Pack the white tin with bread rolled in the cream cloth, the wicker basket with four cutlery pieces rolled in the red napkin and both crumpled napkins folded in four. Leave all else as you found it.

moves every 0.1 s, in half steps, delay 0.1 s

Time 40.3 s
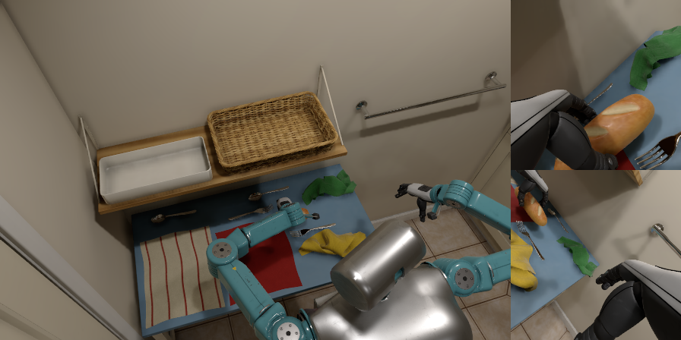C552 R625793431500600500451500587096t515488623i521606624m504606625e697763372 L514824439500600501526501404055t515487624i520417626m504417625e461766369

L421500461
L417500460e444492436
L415500458e445486431
L411500457499500502500e447490423
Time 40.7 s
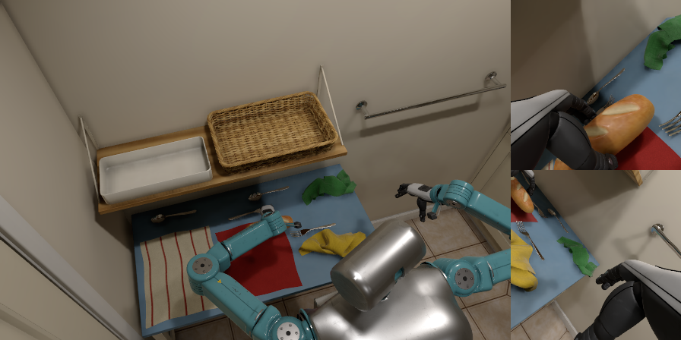C552 R625793431500600500451500587096t515488623i521606624m504606625e697763372 L497824431500600501526500404054t515487624i520418626m504418625e449765355

L408500455e453492419
L406500456e458490416
L406502456498502499500e465490417
L408500457e473490420
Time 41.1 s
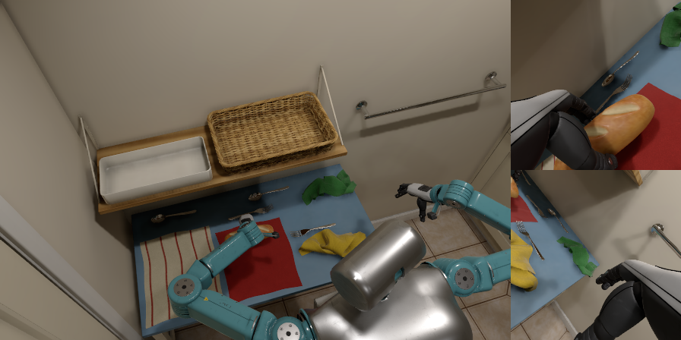C552 R625793431500600500451500587096t515488623i521606624m504606625e697763372 L478825422500600500526500403054t515487624i520418626m504418625e440763337

L409500459e479494422
L414500460e483490426
L417502462
L423502465500502503500
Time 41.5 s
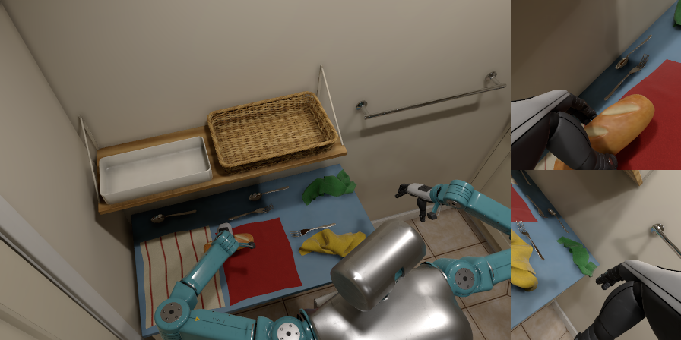C552 R625793431500600500451500587096t515488623i521606624m504606625e697763372 L457825412501600500525500403054t515487624i520418626m504418625e436761322

L427502466
L432502469500500500500
L439502473
L445502475500500500500
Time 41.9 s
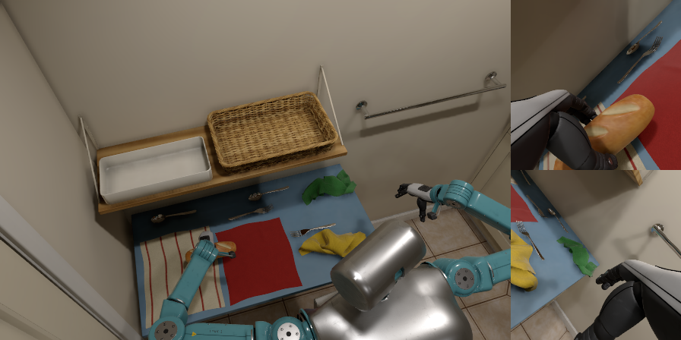C552 R625793431500600500451500587096t515488623i521606624m504606625e697763372 L444825406500600500525500403054t515487624i520418626m504418625e435761312

L450500479
L456502481
L460506482
L464510483
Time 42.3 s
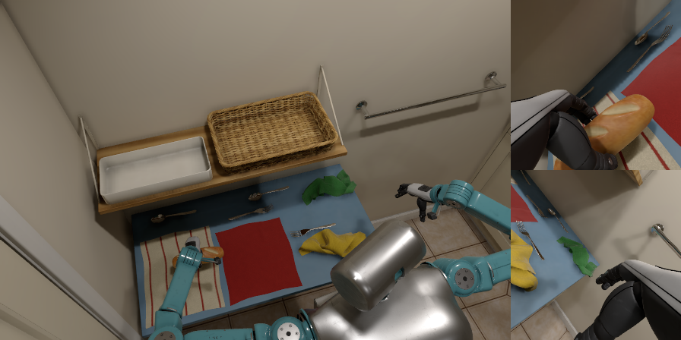C552 R625793431500600500451500587096t515488623i521606624m504606625e697763372 L434826402500600500525500403054t515487624i520418626m504418625e435761307

L466512485
L467516486
L472516487
L473518488
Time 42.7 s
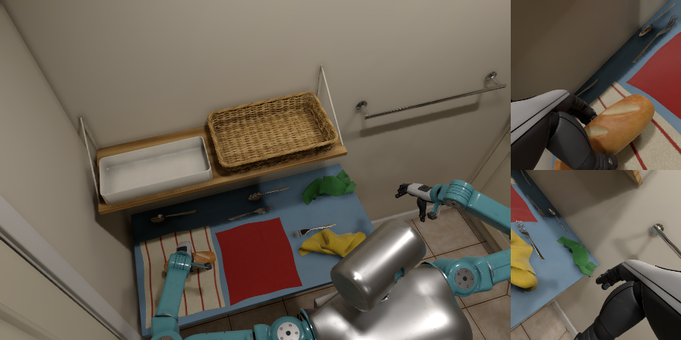C552 R625793431500600500451500587096t515488623i521606624m504606625e697763372 L427829399500600500525500403054t515487624i520418626m504418625e435761305

L475518490
L478518489500502500500
L479518491
L481518492
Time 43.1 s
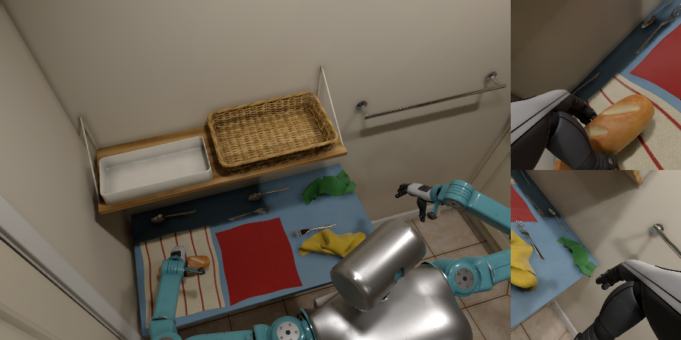C552 R625793431500600500451500587096t515488623i521606624m504606625e697763372 L421833396500600500524500403054t515487624i520418626m504418625e436762305

L482518493
L482518493
L485516493
L491510495
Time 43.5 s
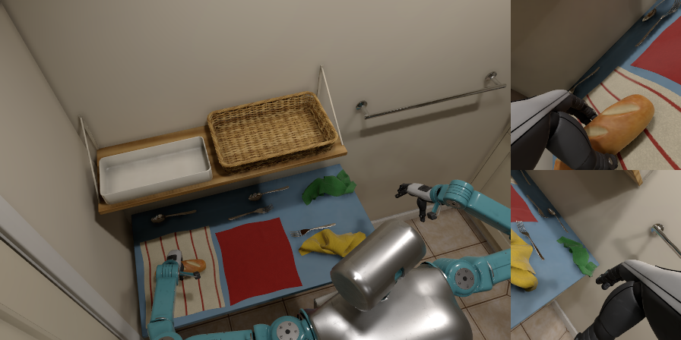C552 R625793431500600500451500587096t515488623i521606624m504606625e697763372 L418837395500600500524500403054t515487624i520418626m504418625e436763305

hold
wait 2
L500500500
L500504500
L502506501
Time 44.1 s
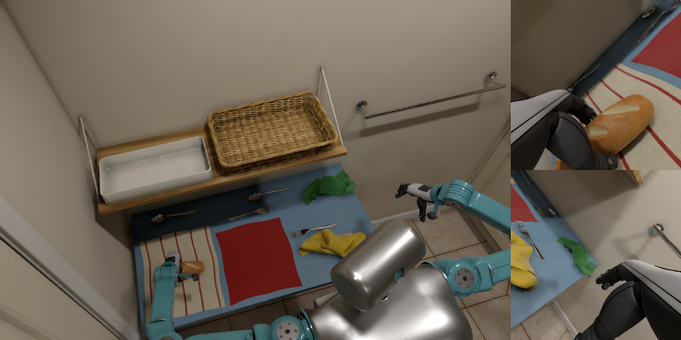C552 R625793431500600500451500587096t515488623i521606624m504606625e697763372 L417838395500600500524500403054t515487624i520418626m504418625e436763305

L502508501
L500508500
L498508499
L500508500
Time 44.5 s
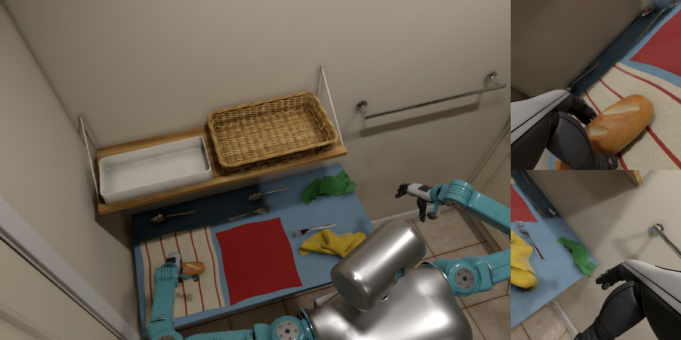C552 R625793431500600500451500587096t515488623i521606624m504606625e697763372 L417840395500600500524500403054t515487624i520418626m504418625e436763306

L500510500
L500510500
L500508500
L502506501
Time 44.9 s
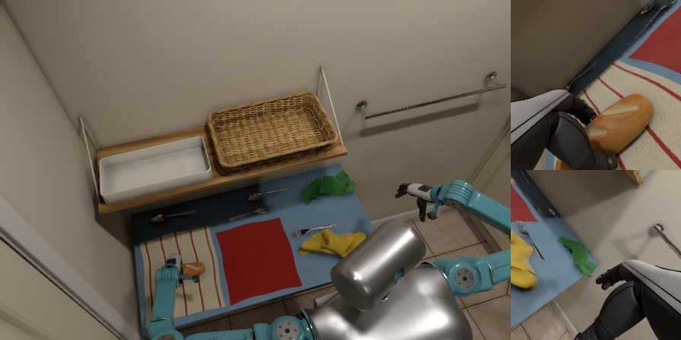C552 R625793431500600500451500587096t515488623i521606624m504606625e697763372 L417842395500600500524500403054t515487624i520418626m504418625e435764307

L502506501
L500504500
L500502500
hold
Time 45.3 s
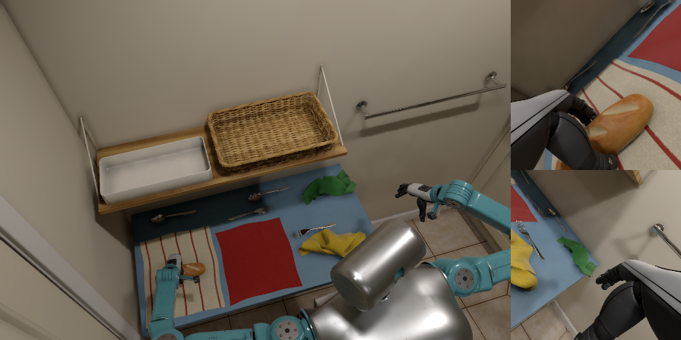C552 R625793431500600500451500587096t515488623i521606624m504606625e697763372 L417843395500600500524500403054t515487624i520417626m504418625e436764307

Lt499493500i501506500m500502500
hold
L500500500
L500502500
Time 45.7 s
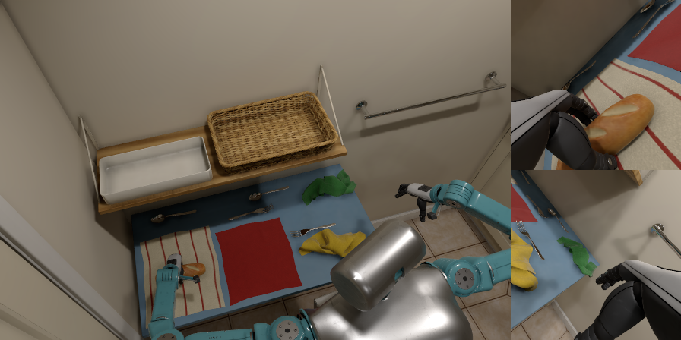C552 R625793431500600500451500587096t515488623i521606624m504606625e697763372 L417843395500600500524500403054t514487625i522418626m504418625e436764307

L500504500
hold
Lt501494500i500504500m500501500
L498502499t500498500i500501500
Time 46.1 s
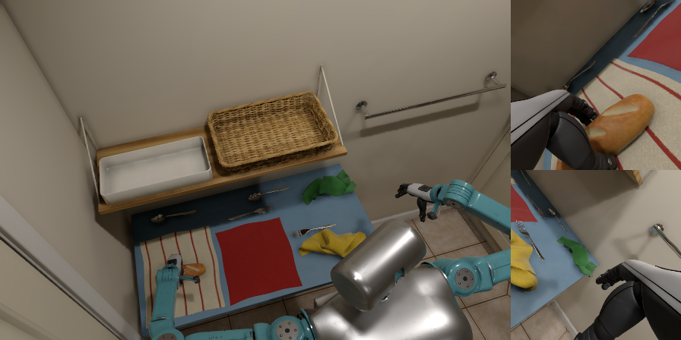C552 R625793431500600500451500587096t515488623i521606624m504606625e697763372 L417843395500600500524500403054t514487625i522418626m504418625e435764307

Lt500501500i500499500m500499500
Lt500501500i500499500m500498500
Lt500502500i500498500m500497500
Lt500503500i500497500m500497500
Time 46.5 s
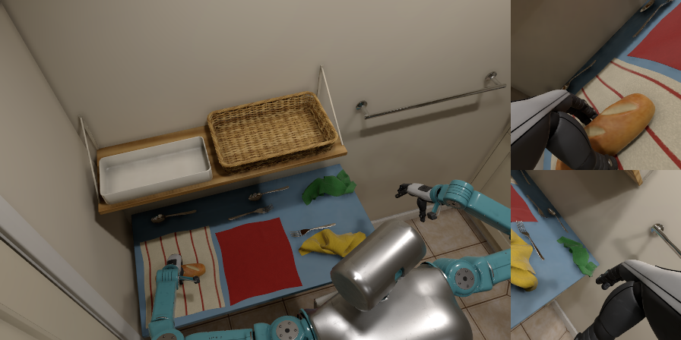C552 R625793431500600500451500587096t515488623i521606624m504606625e697763372 L417843395500600500524500403058t514489625i522416626m504416625e436764307

Lt500503500i500497500m500497500
Li500499500
Lt500504500i500498500m500497500
Lt501508500i500493500m500493500
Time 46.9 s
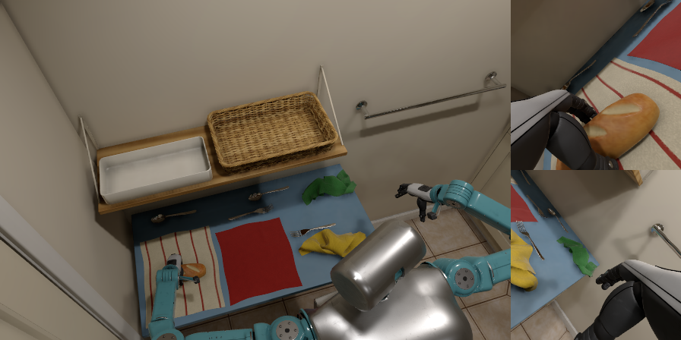C552 R625793431500600500451500587096t515488623i521606624m504606625e697763372 L417843395500600500524500403064t514493625i522413626m504413625e436764307

hold
hold
Lt501504500i499496500m500496500
Lt501504500
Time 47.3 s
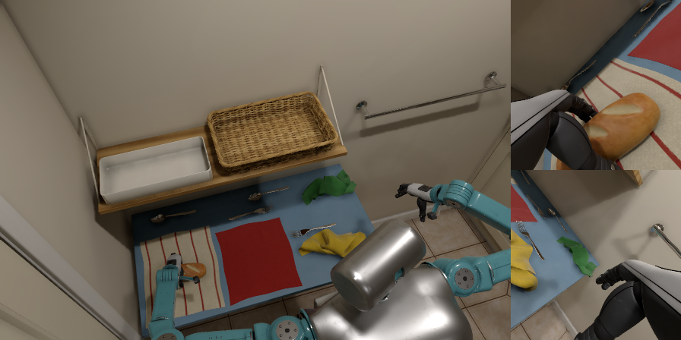C552 R625793431500600500451500587096t515488623i521606624m504606625e697763372 L417843395500600500524500403079t515500625i521406626m504406625e435764307

hold
hold
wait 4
L500488500
L500476500
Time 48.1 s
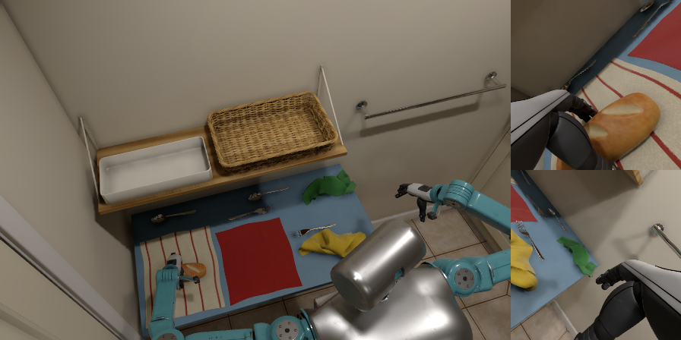C552 R625793431500600500451500587096t515488623i521606624m504606625e697763372 L417842395500600500524500403084t515503625i521404626m504404625e436764307

L500468500
L500468500
L501470498
L501472498
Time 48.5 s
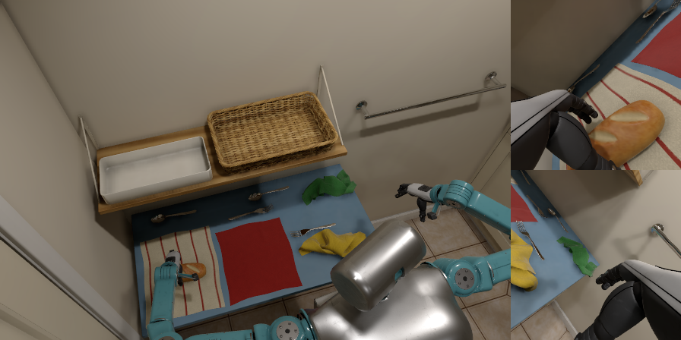C552 R625793431500600500451500587096t515488623i521606624m504606625e697763372 L417836394500600500524500403084t515503625i521404626m504404625e436763305

L501476498
L501482498t500499500m500501500
L502488491i500499500
L504492483t500495501i500502500m500502500
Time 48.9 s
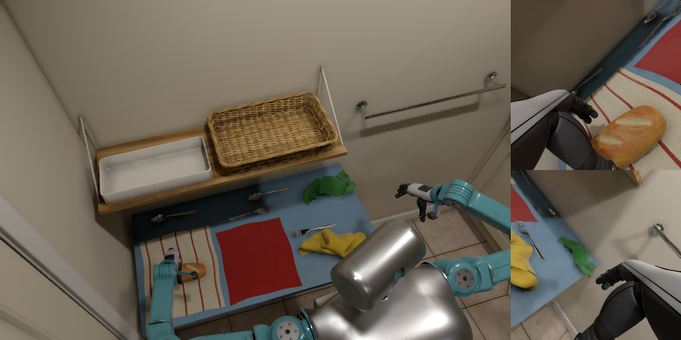C552 R625793431500600500451500587096t515488623i521606624m504606625e697763372 L417832394500600500524500403083t515502625i521404626m504405625e436762303

L508494468t500497500m500504500
L511496455t500495499i500505499m500507500
L513498443t500492499i500509499m500511500
L514498439t500491500i500510500m500506500
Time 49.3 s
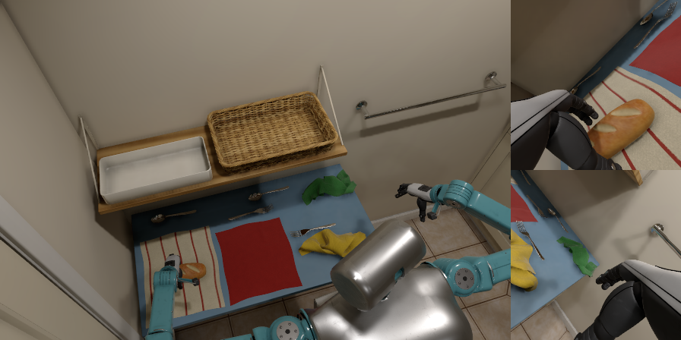C552 R625793431500600500451500587096t515488623i521606624m504606625e697763372 L419831385500600500524500403069t516496625i521410625m504412625e437760294

L513498443t500490500i500511500m500505500
L512500451t500494500i500505500m500505500e515496453
Re497508500 L512504461i500505500m500505500e513500462
L510506469t500497500i500505500m500505500
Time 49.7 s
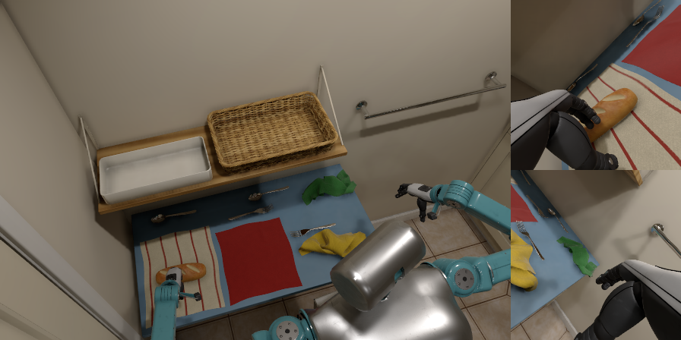C552 R625793431500600499451500587096t515488623i521606624m504606625e697764373 L422831374500600500524500403052t516487625i521420625m504419626e441759284

L506510474t499497500m500505500
L506518474t499496500i500504500m500505500
L505518478t500496500
L505520481i500503500
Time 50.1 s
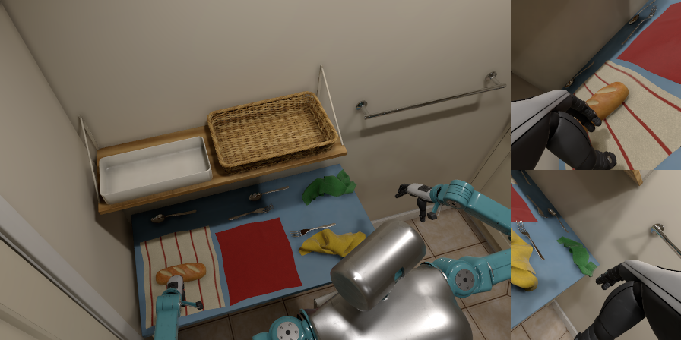C552 R625793431500600500451500587096t515488623i521606624m504606625e697764373 L423834369500600500524500403043t515483625i521425625m504425625e442758280

L506522484t500499500i500501500m500501500
L503522487t500498500i500502500m500502500
L502522488t500494499i500504499m500503499
L500522490t500498500i501500500m500501500
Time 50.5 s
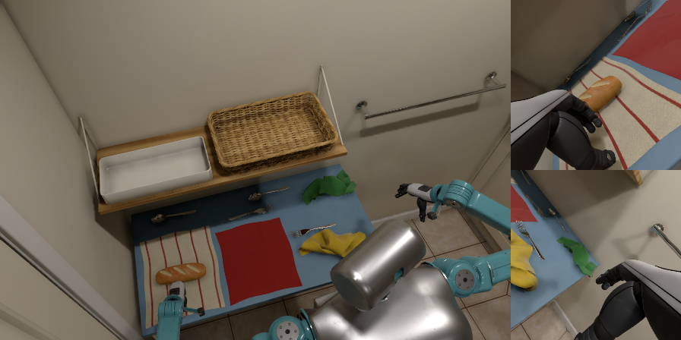C552 R625793431500600500451500587096t515488623i521606624m504606625e697764373 L424838366500600500524500403037t515480624i521428625m504427625e443758279

L502522494m500499500
L502520494t500502500
L503514497i500499500
hold
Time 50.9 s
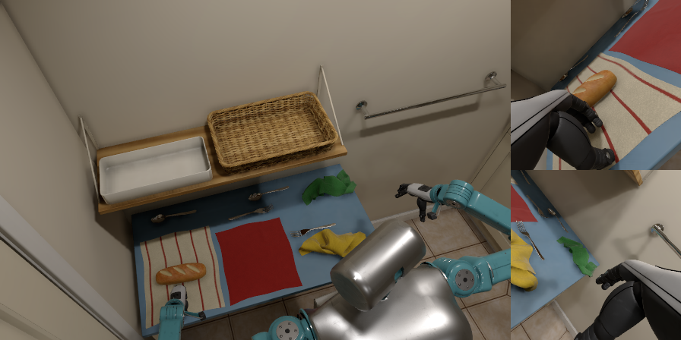C552 R625793431500600500451500587096t515488623i521606624m504606625e697764373 L425842365500600500524500403038t515480624i522427625m504426625e442758280

L500500500
hold
hold
hold
L500504500
